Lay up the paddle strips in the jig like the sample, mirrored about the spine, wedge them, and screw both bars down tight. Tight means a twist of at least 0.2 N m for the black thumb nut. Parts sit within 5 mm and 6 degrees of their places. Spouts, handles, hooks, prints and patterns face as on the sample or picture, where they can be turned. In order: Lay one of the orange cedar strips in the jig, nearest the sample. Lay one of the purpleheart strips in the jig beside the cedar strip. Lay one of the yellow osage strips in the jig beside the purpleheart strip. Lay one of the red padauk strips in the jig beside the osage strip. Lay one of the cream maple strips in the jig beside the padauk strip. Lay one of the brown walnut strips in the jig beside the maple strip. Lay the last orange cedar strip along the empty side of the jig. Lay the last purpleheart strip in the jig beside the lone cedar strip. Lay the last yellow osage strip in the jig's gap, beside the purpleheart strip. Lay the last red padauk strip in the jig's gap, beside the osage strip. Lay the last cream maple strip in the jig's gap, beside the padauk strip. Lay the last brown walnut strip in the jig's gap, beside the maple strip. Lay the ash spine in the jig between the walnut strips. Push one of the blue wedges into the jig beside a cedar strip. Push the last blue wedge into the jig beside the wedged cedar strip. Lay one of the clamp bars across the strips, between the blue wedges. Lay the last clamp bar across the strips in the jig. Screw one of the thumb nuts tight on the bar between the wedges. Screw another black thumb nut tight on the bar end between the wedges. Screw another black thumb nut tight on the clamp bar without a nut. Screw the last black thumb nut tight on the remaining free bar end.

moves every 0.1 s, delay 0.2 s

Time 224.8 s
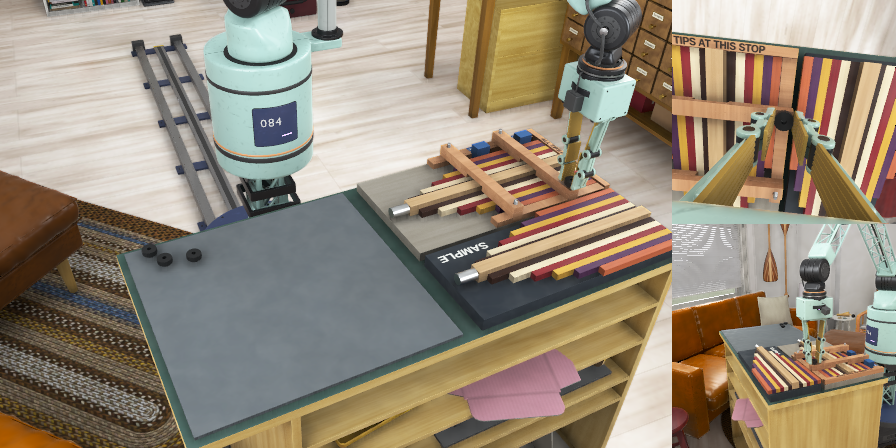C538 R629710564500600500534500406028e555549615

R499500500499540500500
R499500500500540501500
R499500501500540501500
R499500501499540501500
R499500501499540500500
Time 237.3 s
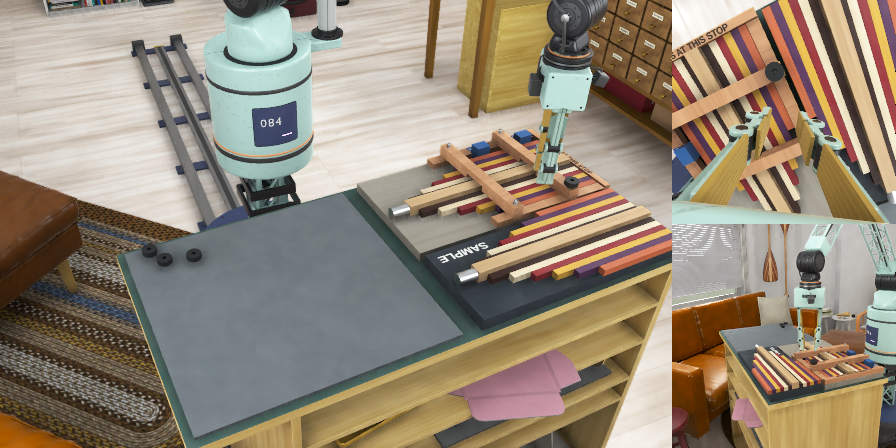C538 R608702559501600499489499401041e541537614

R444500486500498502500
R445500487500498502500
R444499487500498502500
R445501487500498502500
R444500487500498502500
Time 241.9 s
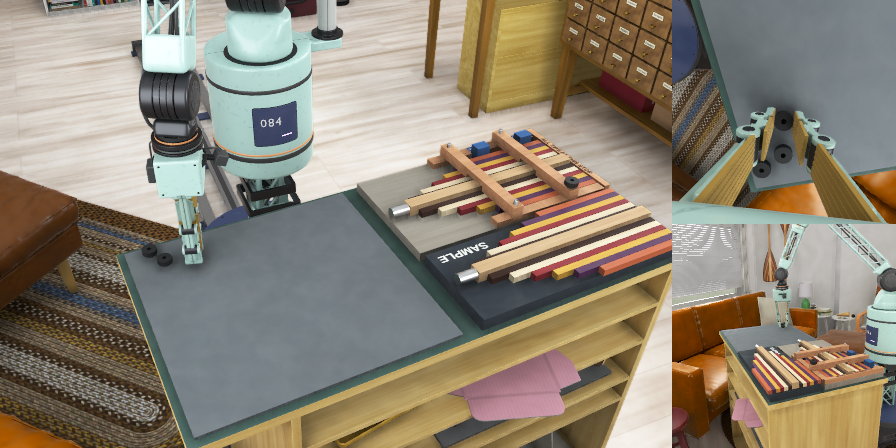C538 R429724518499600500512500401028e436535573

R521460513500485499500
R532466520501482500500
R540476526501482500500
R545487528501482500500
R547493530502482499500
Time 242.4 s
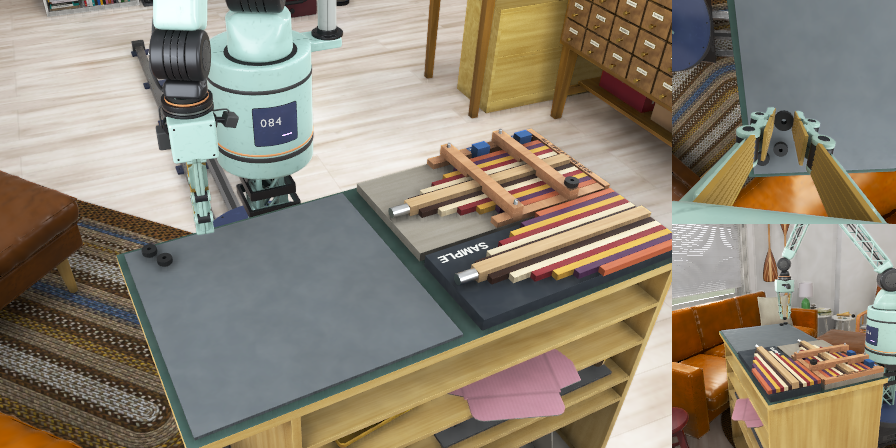C538 R437706524499600499531499405028e442522587

R547499530502482499500
R547500530502481498500
R547500530502481498500
R547501530502482498500
R548501530501482498500
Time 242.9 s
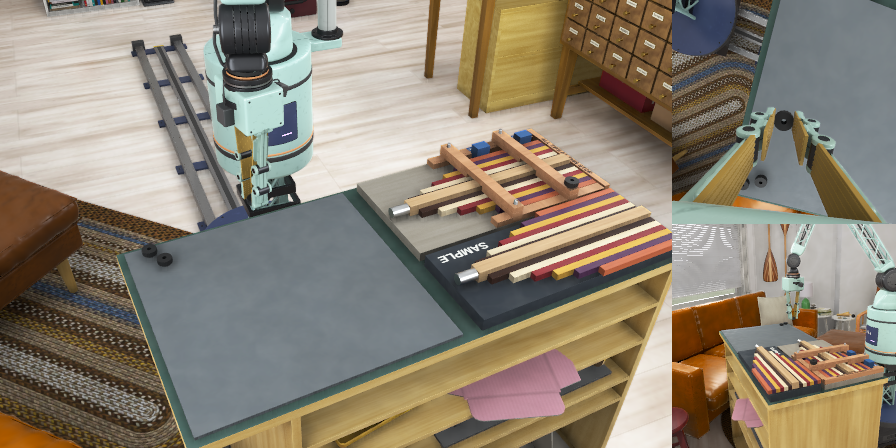C538 R462702539498600498561500421028e458515597

R547501531501482498500
R547500531502481498500
R547501530502481498500
R548501531502482498500
R548501531502482498500
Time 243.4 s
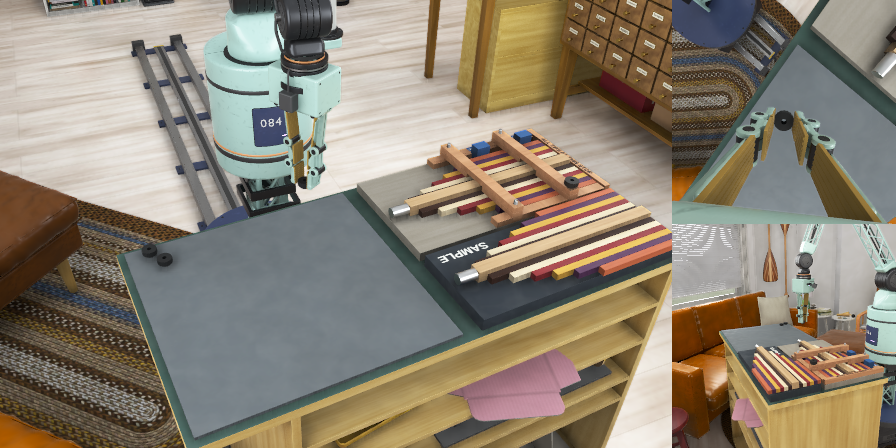C538 R487702554498600498584500446028e474511605

R548501530502482498500
R547501530502482498500
R547501530502482498500
R548501531502481498500
R548501530502481498500
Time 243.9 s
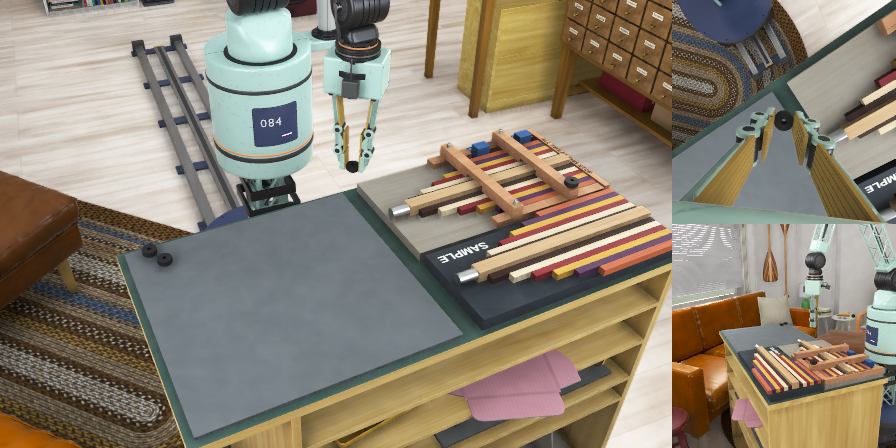C538 R512702570498600499597501477028e491510614

R547501530502482498500
R547501531502482498500
R548501531502482498500
R548501531502482498500
R548501531502481498500
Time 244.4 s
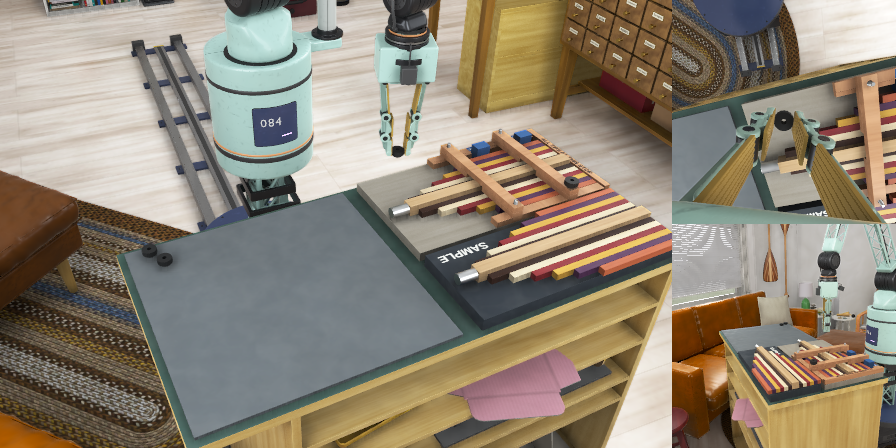C538 R537702586498600499599502511028e506511624

R548501530502481498500
R548500530502482498500
R548501531502482498500
R548501531502482498500
R548501530502482498500
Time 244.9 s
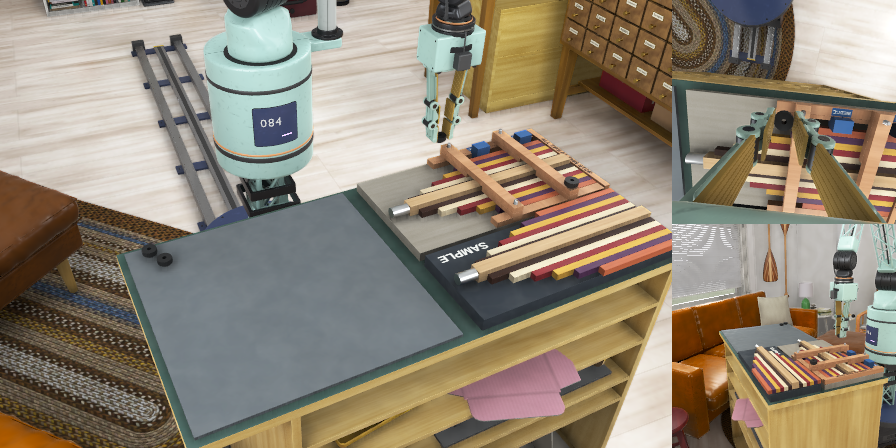C538 R563702601498600499590502544028e521513635

R548501530502482498500
R547501530502482498500
R543502528501483498500
R531506520501487498500
R518509511501492498500
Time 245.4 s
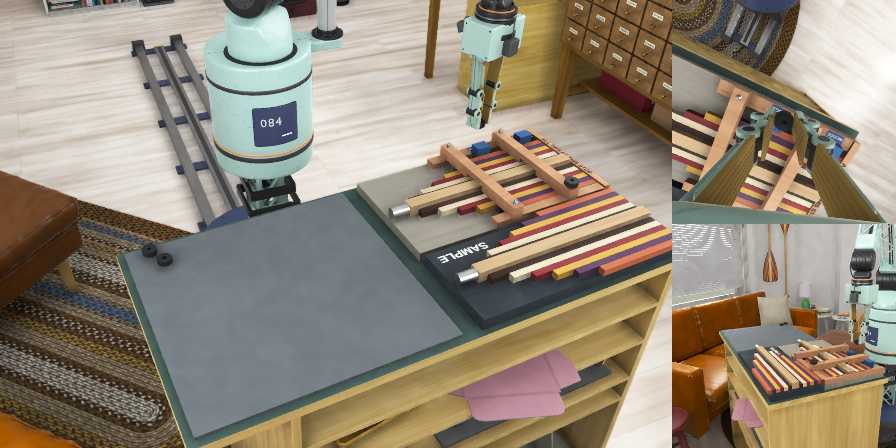C538 R588702617498600499570502571028e535517645

R508508504
hold
hold
hold
R506502497
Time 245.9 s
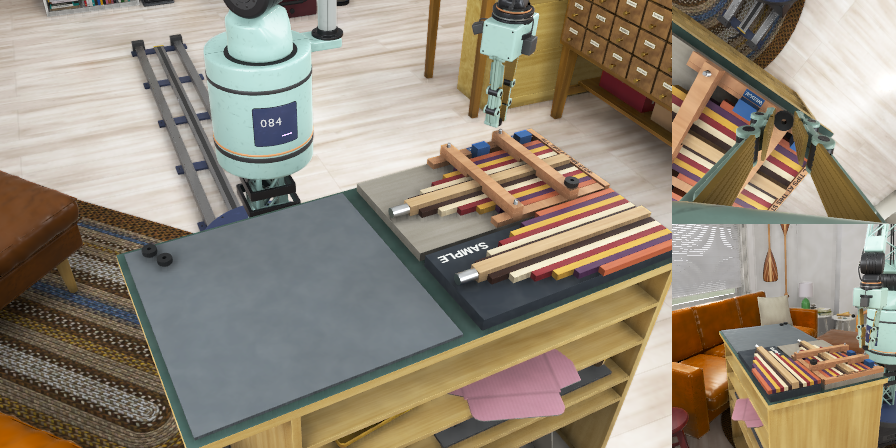C538 R597705623500600500560500580028e541520648

R510504494
R509506494
R504506497
R502507499
R501507500
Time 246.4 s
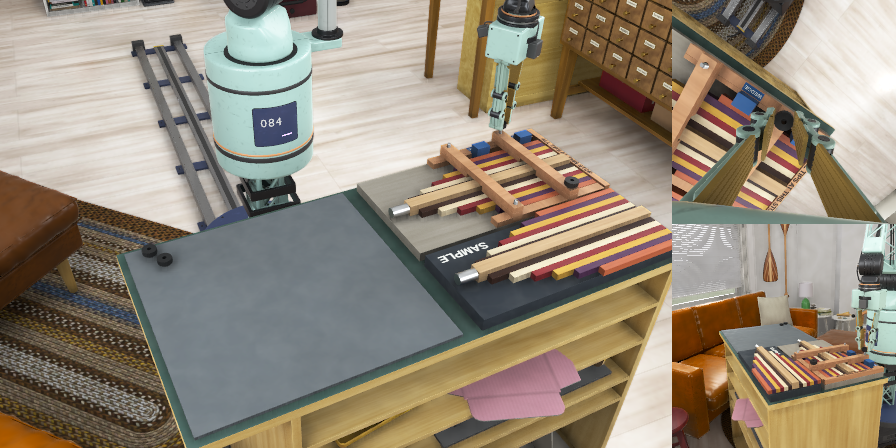C538 R600707621499600500560500580028e543522647

R500505500
R500502500
hold
hold
R500502500500517500500
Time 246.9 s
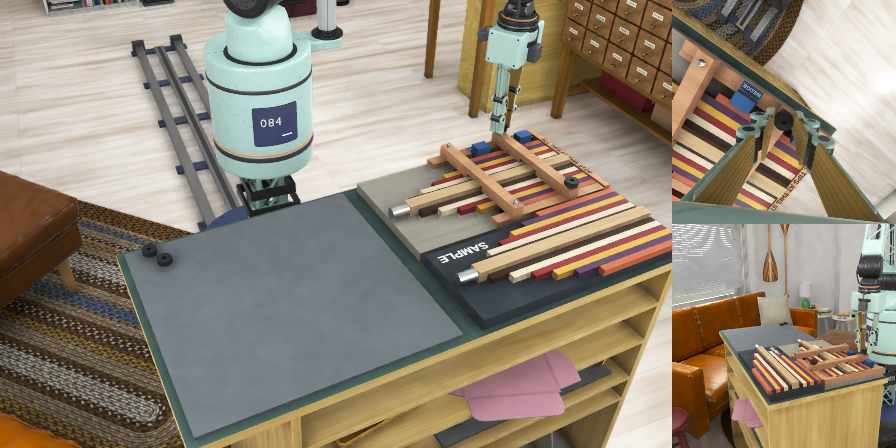C538 R600709621500600500560500580028e544523646

R500502500500534500500
R500502500500541500500
R500502500500542500500
R500502500500543500500
R499502499501543500500
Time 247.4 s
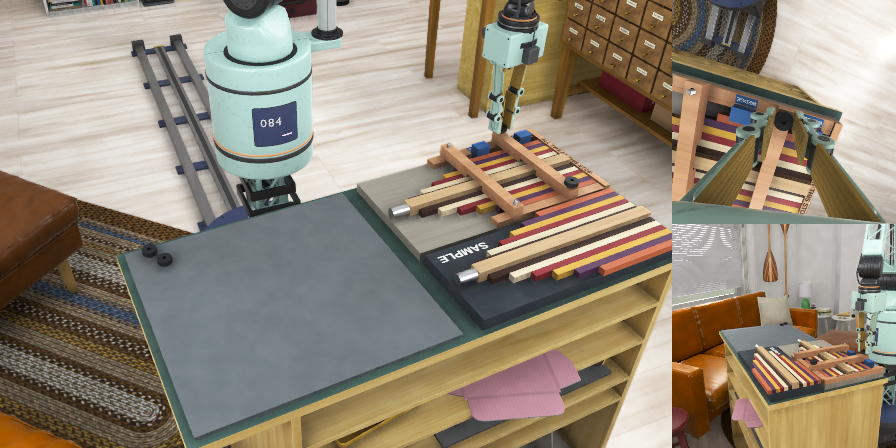C538 R601709621500600500586500551028e544523646

R499502499500542500500
R499502499500542500500
R499502500500542500500
R499502500500542500500
R499501500500542501500
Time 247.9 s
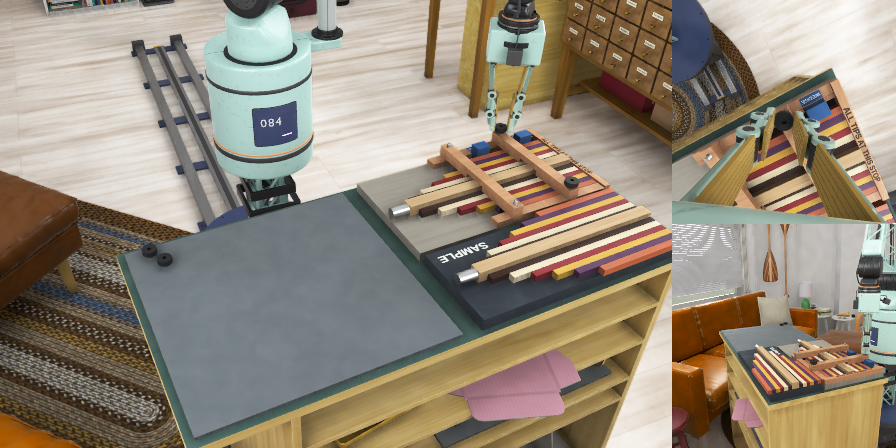C538 R601709621500600500597500475028e544523646

R498501499500543501500
R498501500500543500500
R498501500500542501500
R498501500500542501500
R498501500500542501500
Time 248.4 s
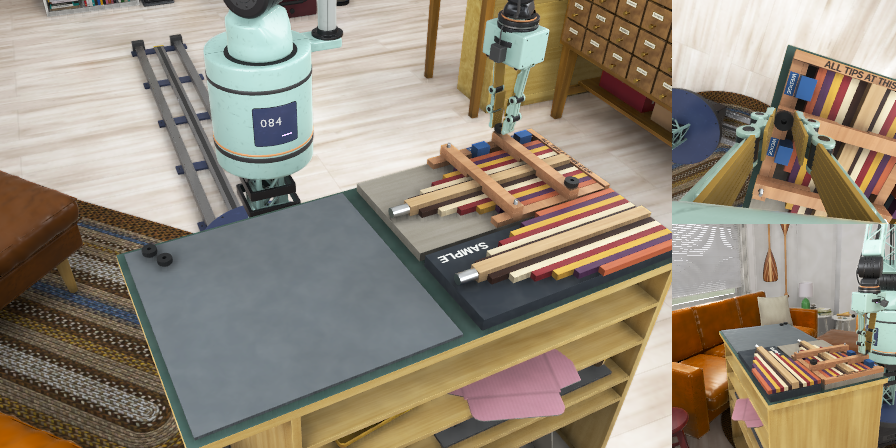C538 R601709621501600500550500414028e544523646

R498501500501542500500
R498501500501543500500
R498501500501543501500
R498501501501542501500
R498501501501542501500
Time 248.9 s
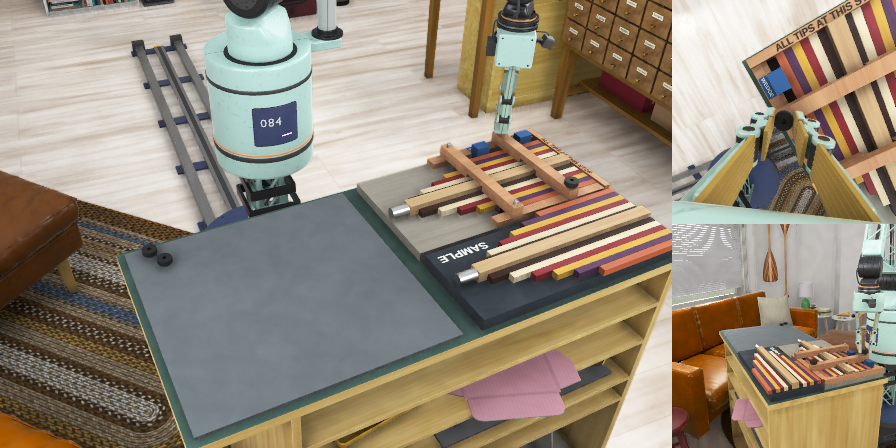C538 R601709621501600500475500403028e544523646

R498501501500542500500
R498501501501542501500
R498501501501542501500
R499500501501543501500
R499500501500543500500
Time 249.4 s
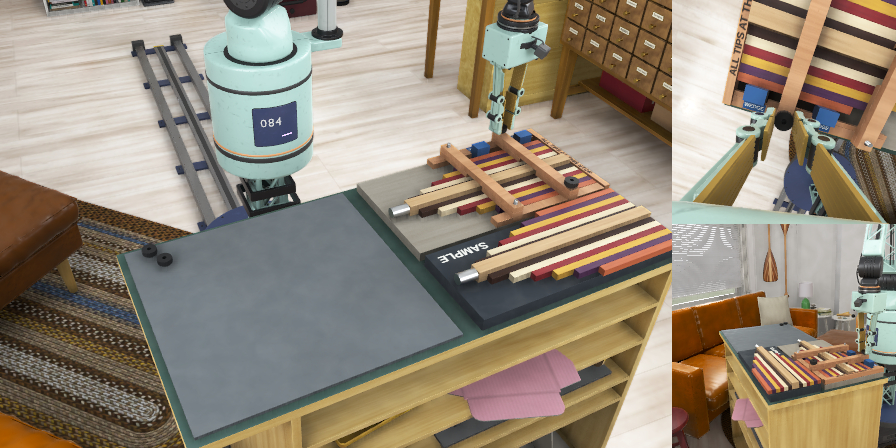C538 R601709621501600500414500449028e544523646

R499500501501543500500
R499500501501542500500
R499500501501542500500
R500500502500542500500
R500500501500542500500
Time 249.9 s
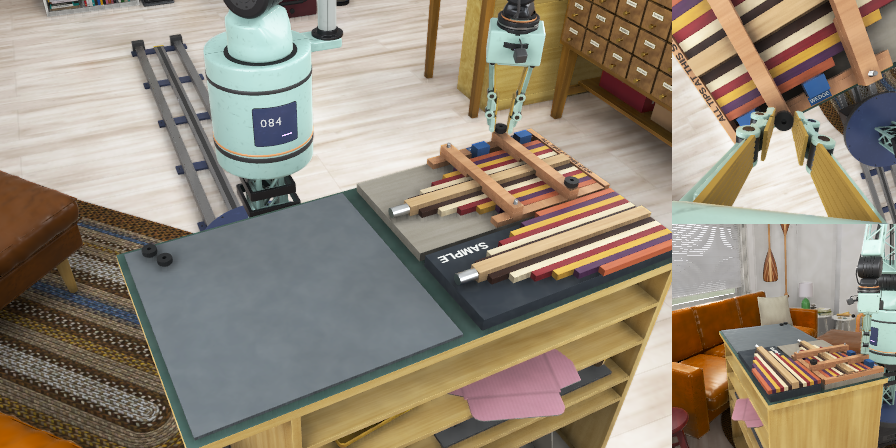C538 R601709620500600500403500525028e544523646

R500500501501542500500
R500500501501543500500
R500500501500542500500
R500500501500542501500
R500500501501542500500
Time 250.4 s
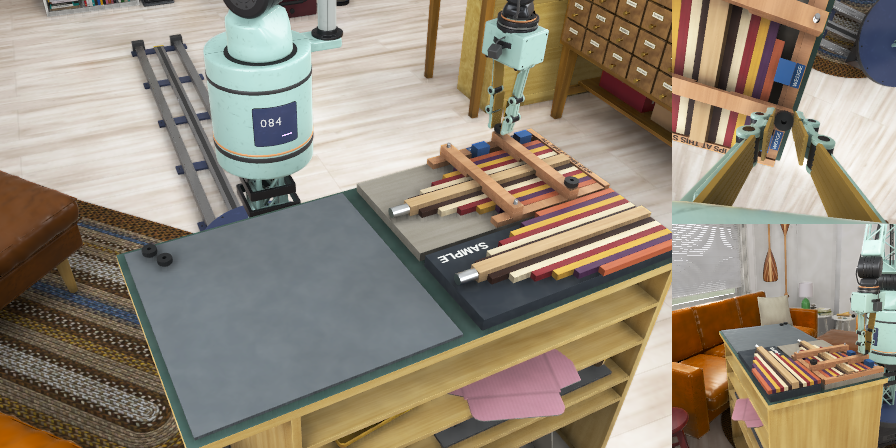C538 R600709621500600500449500586028e544523646

R500500501501542499500
R500500500501532500510
R500500500501514501507
R500500500500493500500
R500499500500474500500
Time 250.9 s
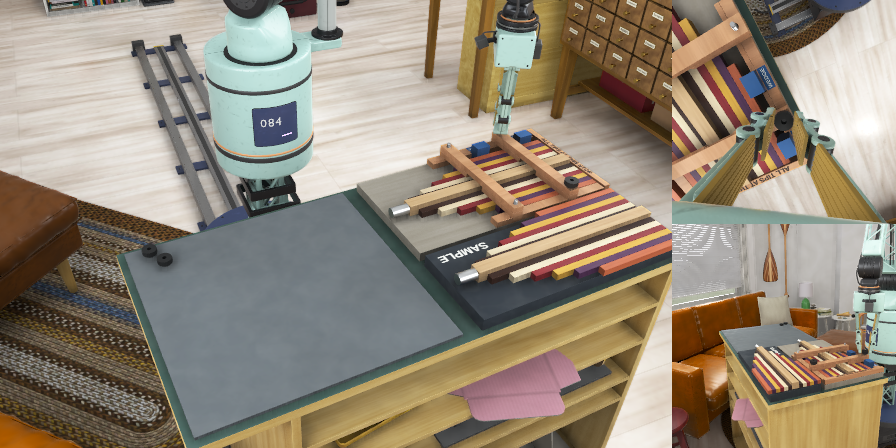C538 R600709621500600500520500598028e544523646

R500499500500462500500
R501500500500458500500
R500500500500458500500
R500500500500459500500
R500500500501459500500
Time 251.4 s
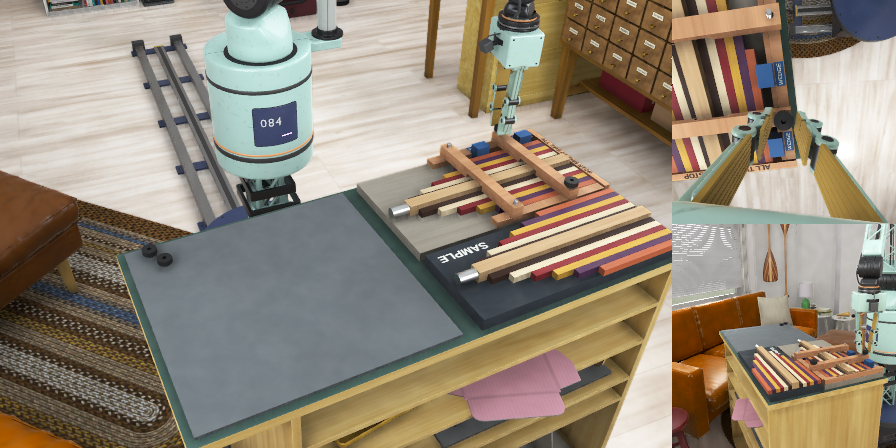C538 R600709621500600500474500597035e544523646

R500500500501459500500
R500500500500459500500
R500500500500459499500
R500500500500458499500
R500500500500459500500
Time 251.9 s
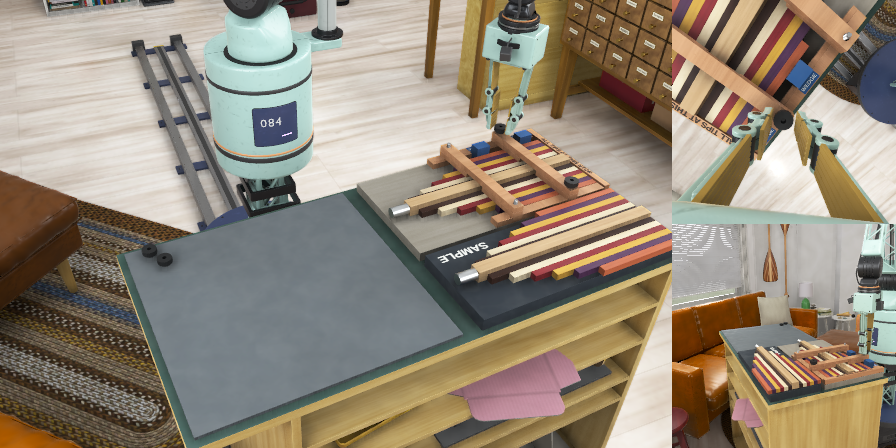C538 R600709621500600501414499551035e544524646

R500500500500459500500
R500501500500459500500
R500500500500459500500
R500500500500459500500
R500500500500459500500
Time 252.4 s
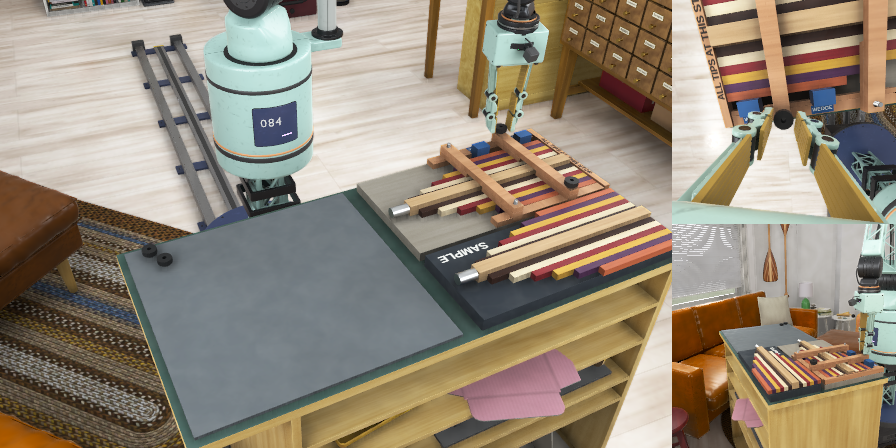C538 R600709621500600501403500476035e544524646

R500500500500459500500
R500500500500459500500
R500500500500459500500
R500500500500459499500
R500500500500459499500
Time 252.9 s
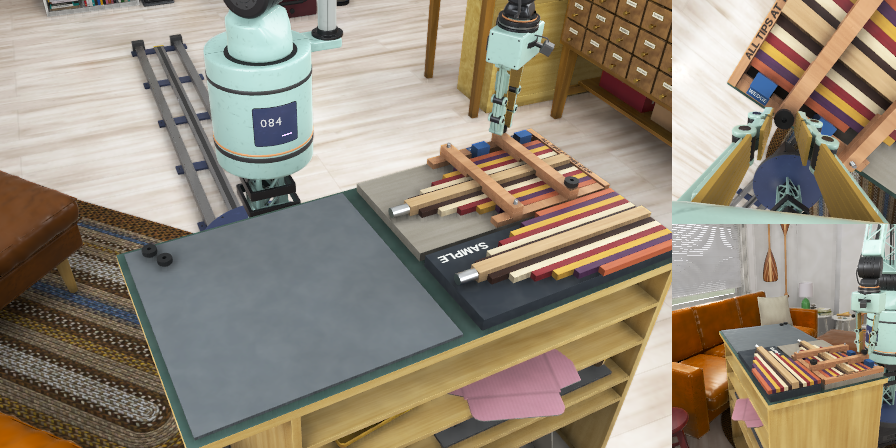C538 R600709621500600501447500415035e544524646

R500499500500459500500
R500500500500459500500
R500500500500459500500
R500500500500459500500
R500500500500459500500
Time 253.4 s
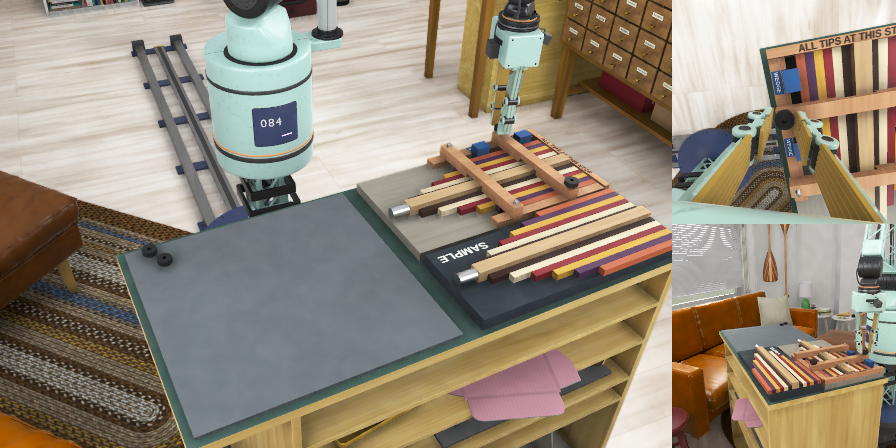C538 R601709621500600501522501402035e544523646

R500500500500459500500
R500500500500459499500
R500501500500459499500
R500500499500459500500
R500500500500459500500
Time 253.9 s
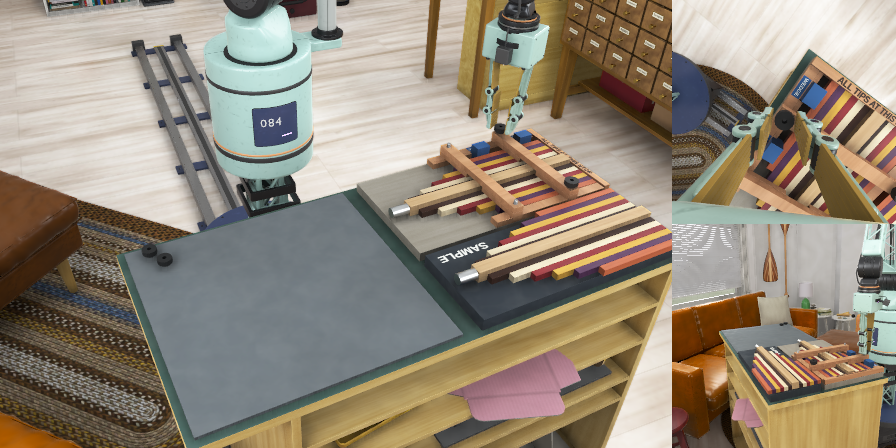C538 R601709621500600501584500445035e544524646

R500500500500459500500
R500500500500459500500
R500500500500459500500
R500500500500459500500
R500500500500459499500
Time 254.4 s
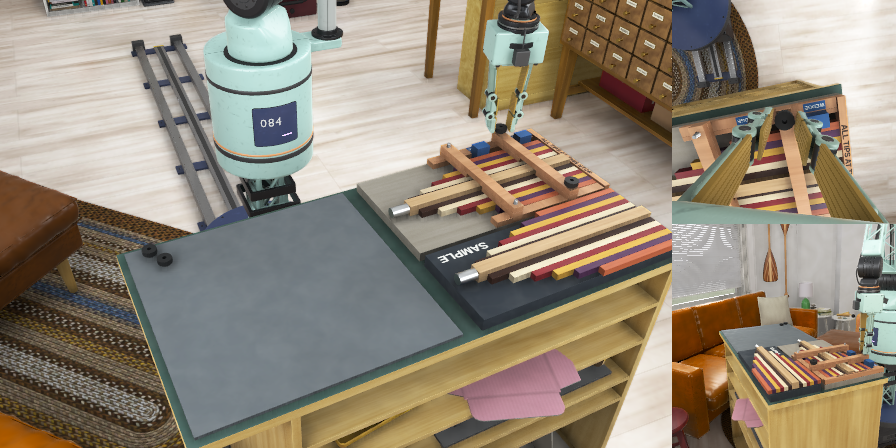C538 R601709621500600501598500519035e544524646

R500500500500459499482
R500500500500470500500
R500500500500486500500
hold
hold
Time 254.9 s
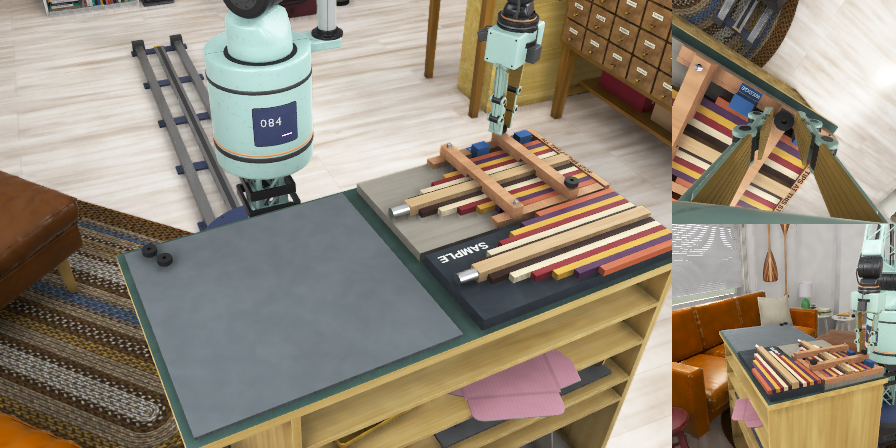C538 R600709621500600500562500579030e544523646

hold
hold
R500500500500517500500
R500500500500533500500
R500500500500540500500
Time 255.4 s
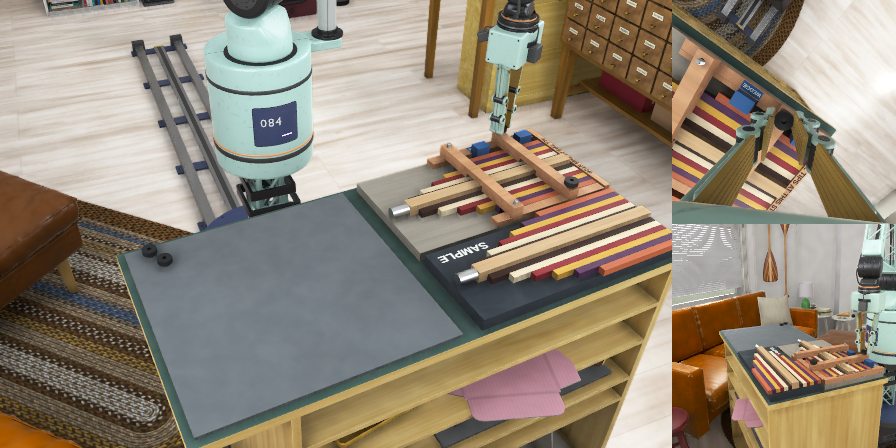C538 R600709621500600500562500579028e544523646

R500500500500540500500
R500500500500540500500
R500500500500540500500
R500500500500540500500
R499500499500540500500
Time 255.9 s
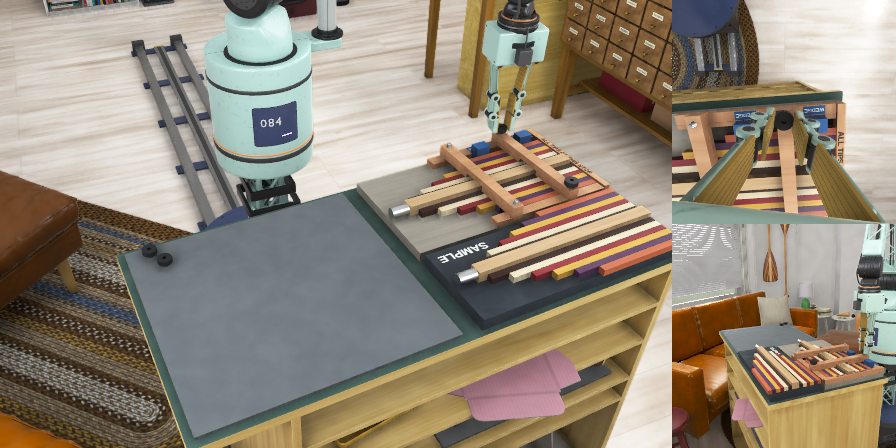C538 R601709621500600500599500516028e544523646

R499500499500541500500
R499500500500540501500
R499500500500540501500
R499500500500540500500
R499500500501540500500
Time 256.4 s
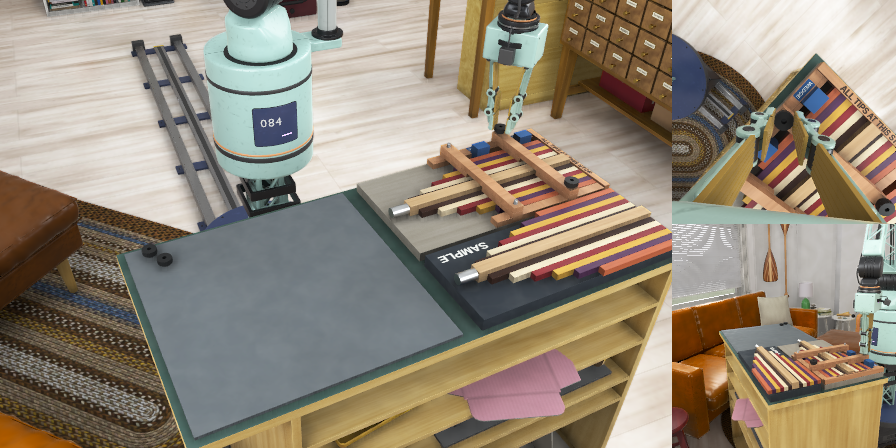C538 R601709621500600500583500444028e544523646

R499500500501540501500
R498500500500541501500
R498500500500540501500
R498500500501540500500
R499500500501540501500
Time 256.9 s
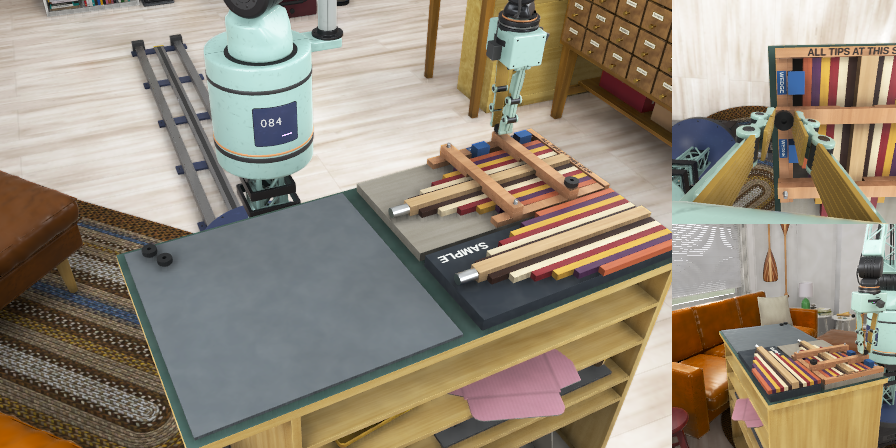C538 R601709621500600500522500402028e544523646

R499500500501540501500
R499500501501540501500
R499500501500541500500
R499500501500540500500
R499500501500540500500
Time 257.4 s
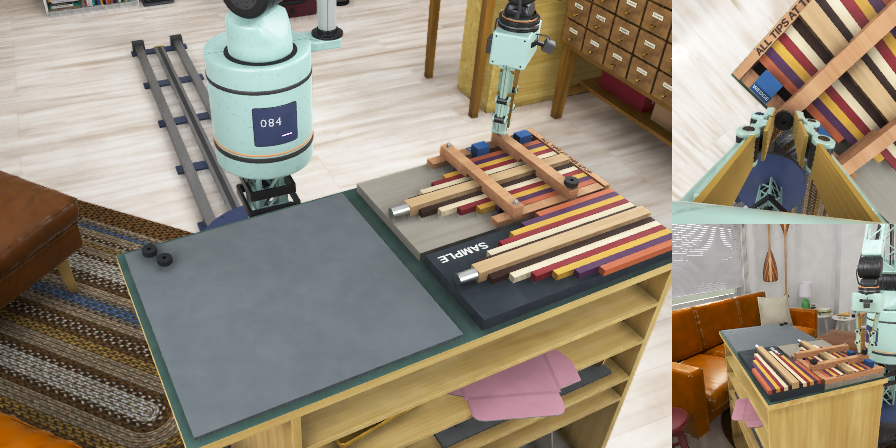C538 R601709621500600500449500414028e545524646

R499500501501540500500
R499500501501540500500
R499500501501540500500
R499500501501540500500
R499501501501541500500
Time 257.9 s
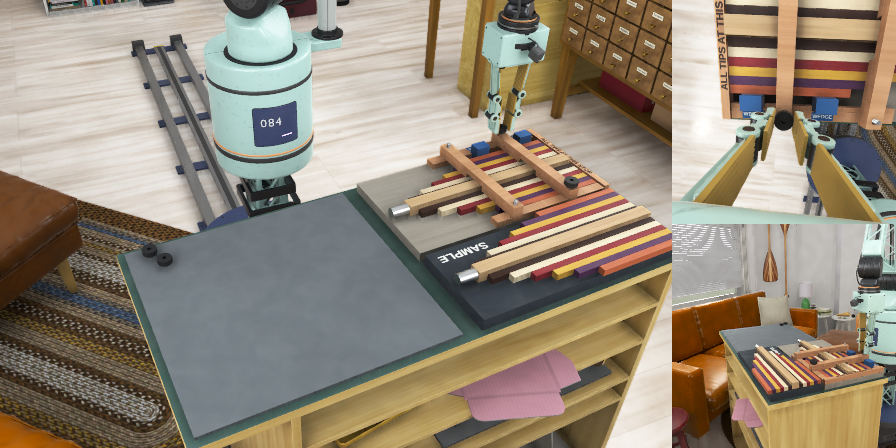C538 R601709621500600500404500472028e544524646

R500501501501540500500
R500501501500540500500
R500501501500540500500
R500501501501540500500
R500501501501540500500
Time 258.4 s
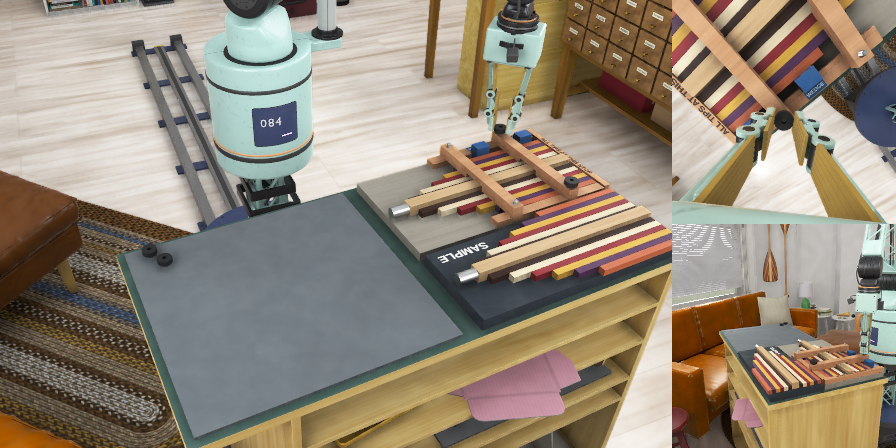C538 R600709621500600500411500546028e544524646

R500501501501540500500
R500501501500540501500
R500501501500540500500
R501501501501540500500
R500501501501540500500
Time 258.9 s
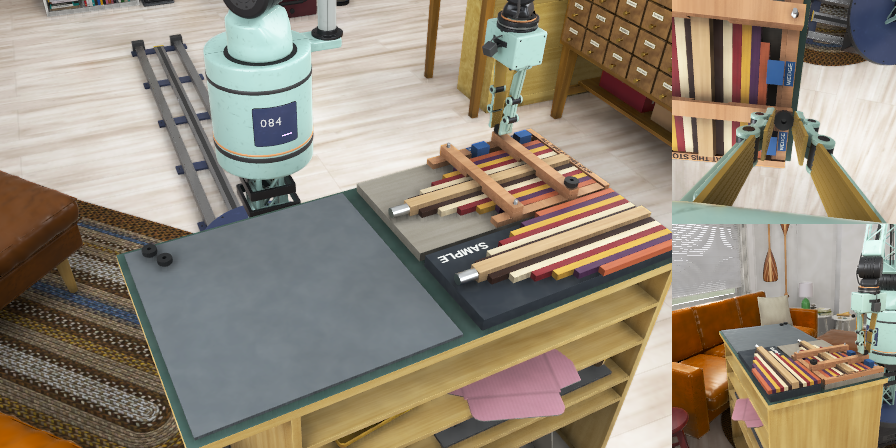C538 R600709621500600500467500594028e544524646

R501501500500537500510
R501501500500523500507
R501500500501504500500
R500500500501483500500
R499500500500467500500
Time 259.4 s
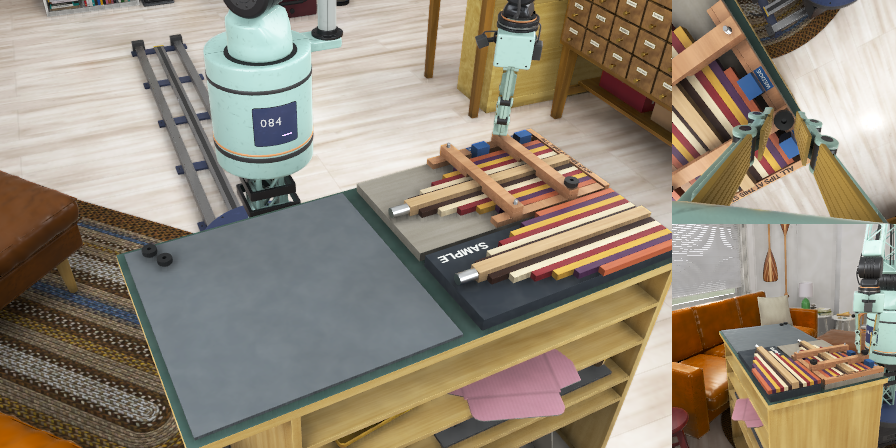C538 R601709621500600500523500597038e545524646

R500500500500459500500
R500500500500458500500
R500500500500459499500
R500500500500459499500
R500499500500459500500
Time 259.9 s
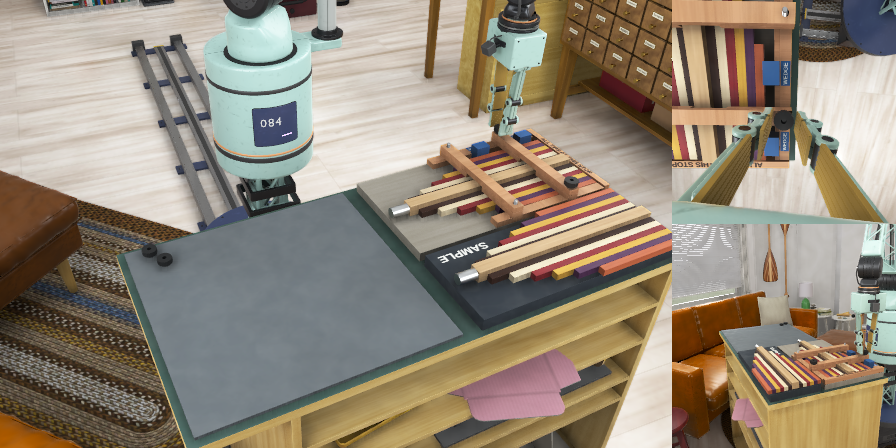C538 R600709621500600501461499592035e545524646

R500500500500459500500
R500500500500459500500
R500500500500459500500
R500500500500459500500
R500500500500459500500
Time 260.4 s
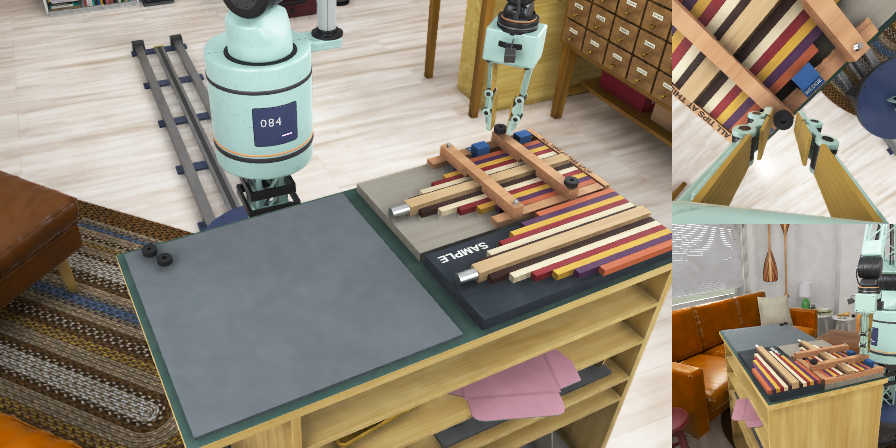C538 R600709621500600501408500538035e544524646

R500500500500458500500
R500500500500459500500
R500500500500459500500
R500500500500459500500
R500500500500459499500
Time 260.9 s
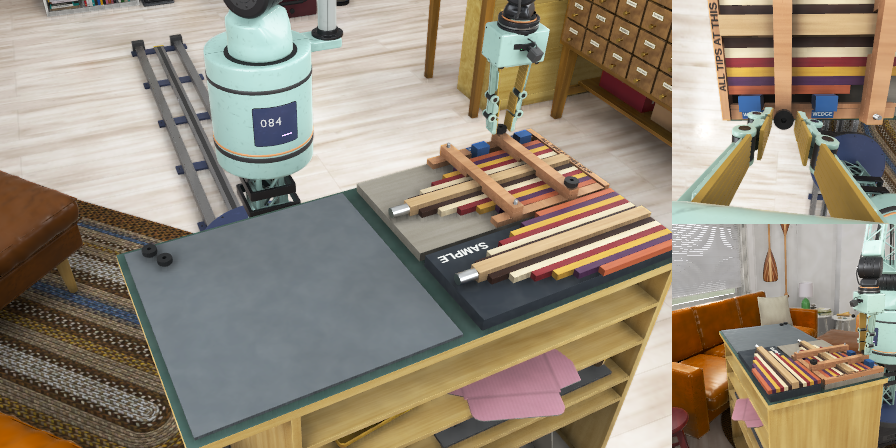C538 R600709621500600500407500463035e545524646

R500500500500459499500
R500500500500459500500
R500500500500459500500
R500500500500459500500
R500500500500459500500
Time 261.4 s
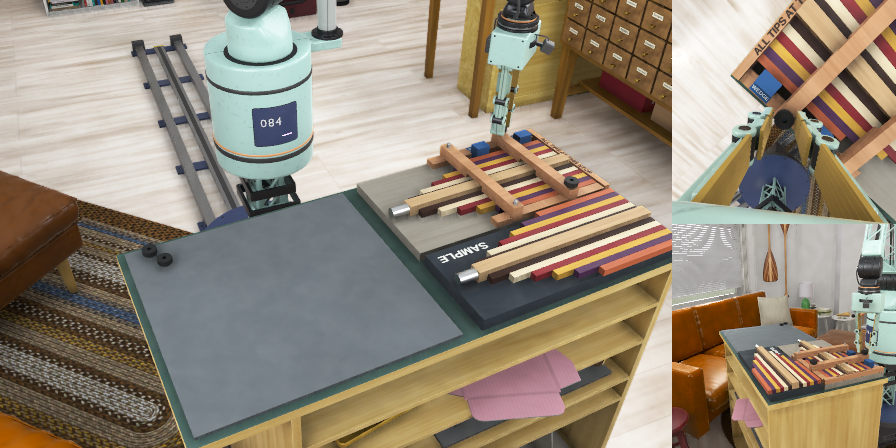C538 R600709621500600500460500408035e544524646

R501500500500459500500
R500500500500459500500
R500500500500459500500
R500500500500459500500
R500500500500459500500
